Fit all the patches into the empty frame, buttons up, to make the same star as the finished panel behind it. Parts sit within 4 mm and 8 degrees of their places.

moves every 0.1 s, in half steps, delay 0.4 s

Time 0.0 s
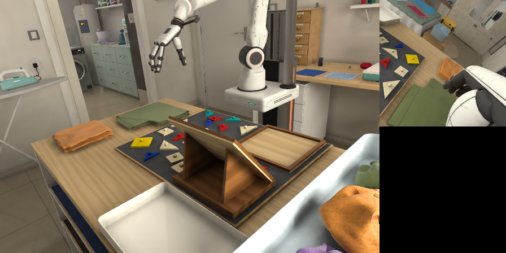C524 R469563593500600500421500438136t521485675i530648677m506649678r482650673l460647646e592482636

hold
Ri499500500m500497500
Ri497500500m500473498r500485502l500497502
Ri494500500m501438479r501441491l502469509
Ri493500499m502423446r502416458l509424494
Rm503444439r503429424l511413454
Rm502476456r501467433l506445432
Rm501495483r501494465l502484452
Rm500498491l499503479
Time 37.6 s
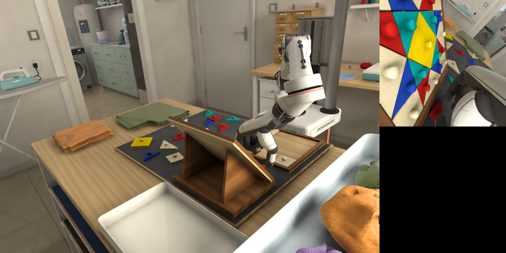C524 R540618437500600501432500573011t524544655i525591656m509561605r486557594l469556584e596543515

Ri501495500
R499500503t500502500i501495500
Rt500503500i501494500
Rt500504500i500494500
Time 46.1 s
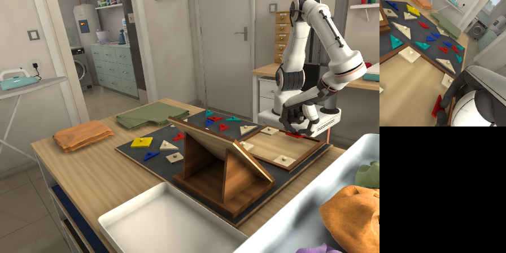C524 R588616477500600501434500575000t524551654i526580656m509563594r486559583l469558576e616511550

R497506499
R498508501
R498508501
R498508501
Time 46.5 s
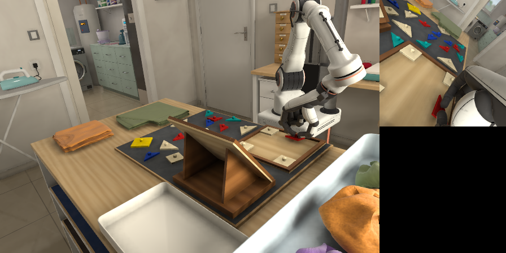C524 R587618477500600501434500575000t524551654i526580656m509563594r486559583l469558576e615511549

R501506502
hold
hold
hold
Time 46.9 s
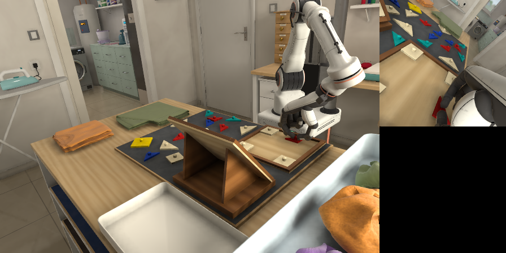C524 R587620476500600501434500575000t525551654i526580656m509563594r486559583l469558576e615512548

Rt500501500i500499500
R499500503t500499500i500501500
Rt500498500
Rt500498500i500502500
R501500502t500497500i500503500
Rt500493501i499508500m500500502r500500502l500500501
Rm500499506r500499506l500499502
Rt500497500m500499508r500499506l500500504
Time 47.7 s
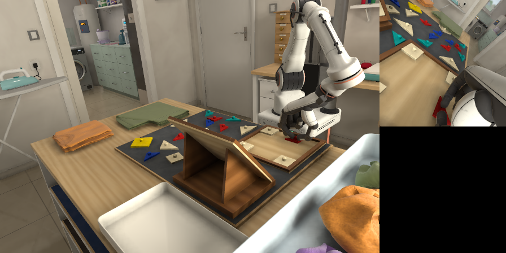C524 R587621477500600501434500575001t525550654i526581656m509563594r486559583l469558576e615512548

Rm500499507r500499506l500501504
Rl500500504
R499490503t500500501m500500503r500500503
R499480503r500500502
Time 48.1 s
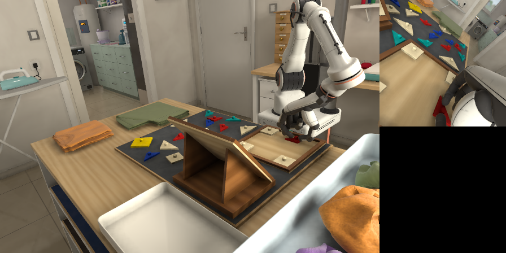C524 R587621476500600501434500575011t525543654i525589656m509562598r486558587l469557578e615512548

R496470500499498498500r500500502l501499501
R487464501500496500500l501499501
R468468498500490500500m500500501l501499501
R450476495500484500500l501499501
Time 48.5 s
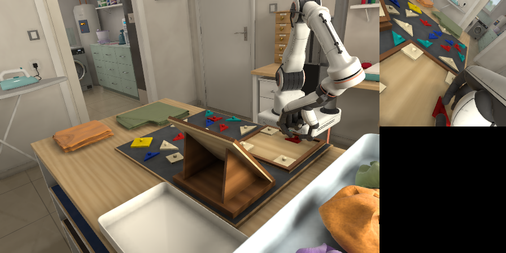C524 R587619477500600501434500575011t524544654i525590656m509561604r486557592l469557582e615512548

R426488494500476500500l501499501
R409496492498468501500
R400498490498466501500l500500501
R399498491498466501500
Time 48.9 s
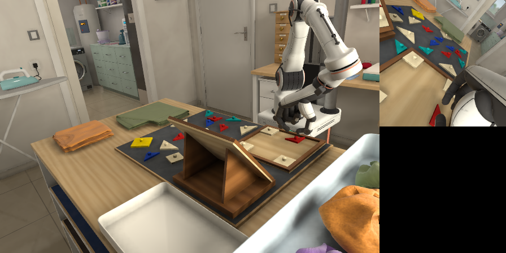C524 R582613476501600500430500571011t524543655i525590656m509561605r486557594l469556583e615510551

R399498491499466503500
R399498491498466504500
R400498490498466504500
R399498491498466504500
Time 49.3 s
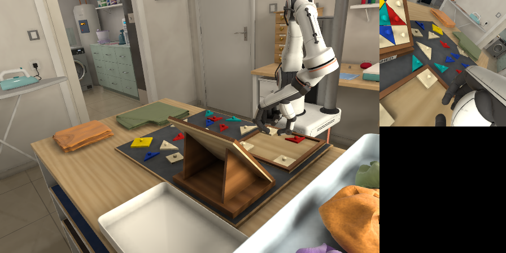C524 R563612474502600501416501554011t524544655i525590656m509561605r486557594l470555584e611509554

R400498490497466502500
R399498491497466502500
R399498491498466504500
R400498490498466504500
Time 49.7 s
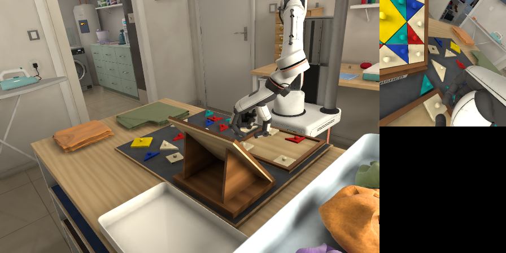C524 R541612472502600501405501530011t524544655i525590656m509561605r486557594l469555585e606509556

R400498490497466502500
R398498490497466502500
R399498491497466502500
R399498491497466502500
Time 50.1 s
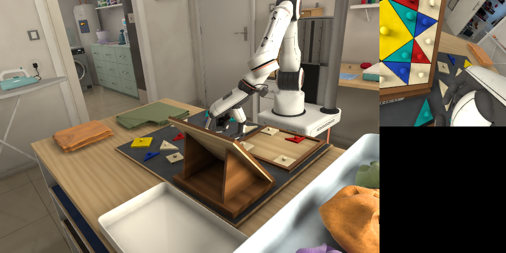C524 R519612470502600502400502505011t524544655i525590656m509561605r486557594l469555585e600510556

R399498491497466502500
R400500490495466503500
R416510493495472503500
R433520494497480502500
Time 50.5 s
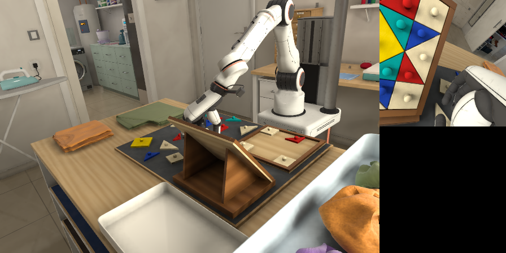C524 R498613467502600502402503479011t524544655i525590656m509561605r486557594l469555585e591513554

R456524497497486502500
R476522498497492502500
R490512499
hold
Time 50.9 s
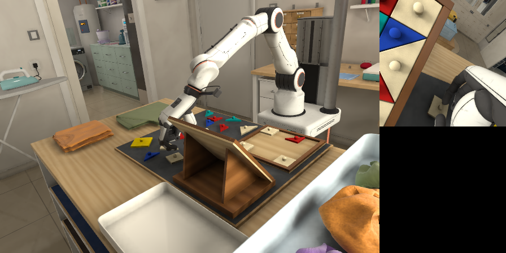C524 R478614465502600502410502457011t524544655i525590656m509561605r486557594l469555585e579519551

hold
hold
R504506502499500503500t500505500i500495500
R503514505
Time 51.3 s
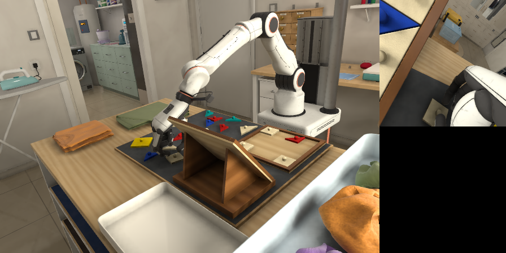C524 R473618465501600501412502452011t524544655i525590656m509561605r486557594l469556585e574523549

R502518503
R501514502t500503500i501495500
R501508502i501495500
Rt500502500i501495500
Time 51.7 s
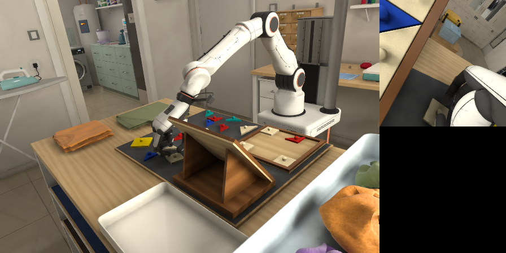C524 R473619465500600501412500452007t525546655i525588657m509561605r486557594l469555585e574523550

Rt500499500i499500500
Rt500501499i500498499m500501499r500500499l501500499
Rt500502498m500500496r500500496l501501496
R501498502i501496498m500499495
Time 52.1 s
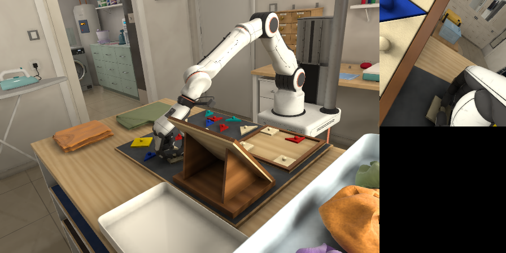C524 R473622465500600500412500452001t525550655i526582657m509561605r486557594l469555585e574523549

R501496502t500503499m500500495r500500496l501500496
R501488502i500497499m500500495r500500496l500501497
R501478502m500500496r500500496l500501497
R507470503m500500496r500501496l500501497
R515466505m500501497
R532466511500498500500
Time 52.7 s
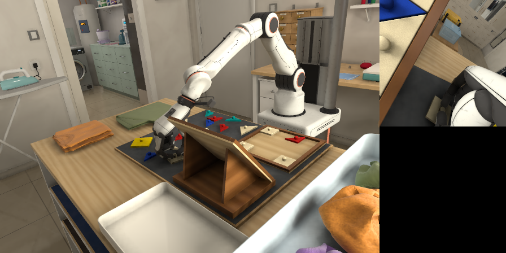C524 R473622465500600501412500453000t525550654i526581656m509561600r486557590l470556581e574523549

R553468514500496500500r499502498l500500499
R579480518500494500500
R598492522501494497500
R607500522501494497500
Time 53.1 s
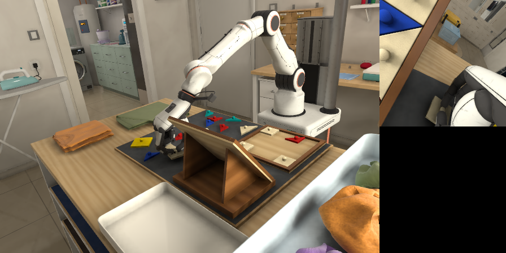C524 R475617465500600500412500453000t524550654i526581657m509562595r486557585l469557577e576521551

R609498520502494499500
R609500518502492499500
R608500516501492497500
R609500513501494497500
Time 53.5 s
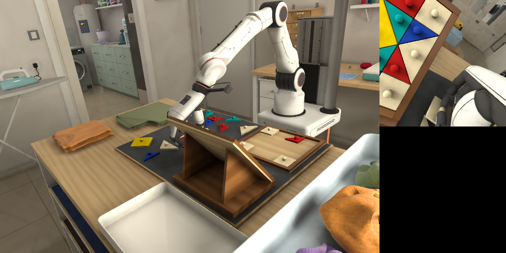C524 R490613469499600500414500449001t524550654i526581657m509562594r485559584l469557576e587513558

R612500511501494497500
R611500509502494496500
R610500508502494496500
R611500505501492497500
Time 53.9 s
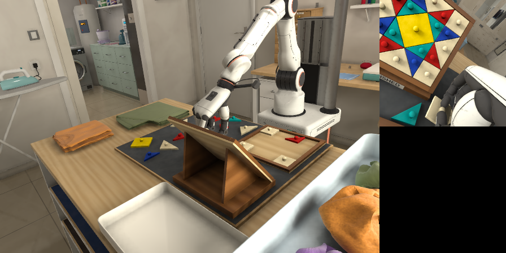C524 R513613472499600500417499445001t524550654i526581657m509562594r485559584l469557576e600507567

R609500502501492497500
R610500501502494496500
R611500498502494496500
R610498496500492496500
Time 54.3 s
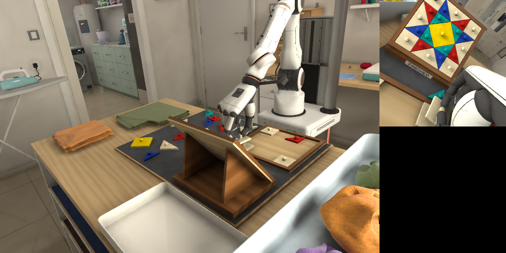C524 R537613474499600500419499441001t524550654i526581657m509562594r485559584l469557576e611504577

R608500493500492496500
R611500491501492497500
R606500489502494496500
R590506490502494496500
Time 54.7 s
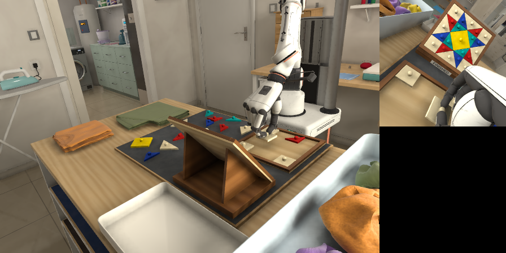C524 R561613474498600500422499438001t524550654i526581657m509562594r485559584l469557576e616503585

R571510490
R548512494
R527510498500498496500
R509506499
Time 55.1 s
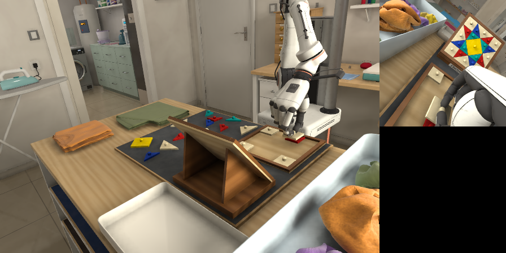C524 R584612472498600500425499434001t524550654i526581657m509562594r485559584l469557576e617503590

hold
R500498500
hold
R499500503
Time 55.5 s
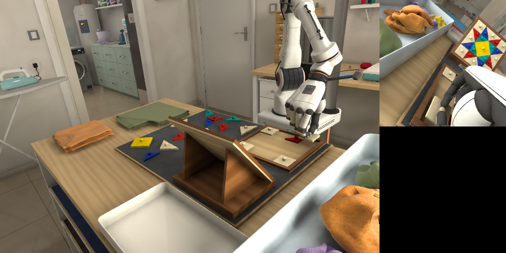C524 R595615470499600501426500432001t524550654i526581657m509562594r485559584l469557576e616503588

R498508501
R497516502
R497522502
R499520503
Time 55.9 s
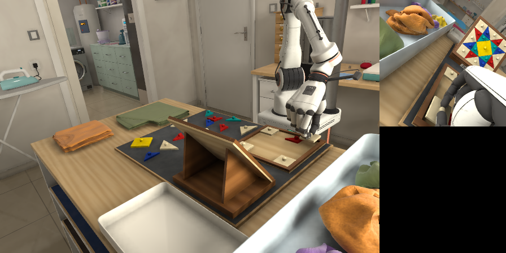C524 R595615470500600500427500432001t524550654i526581657m509562594r485559584l469557576e616503588

R501516502
R501508502
R499504503
R499500503
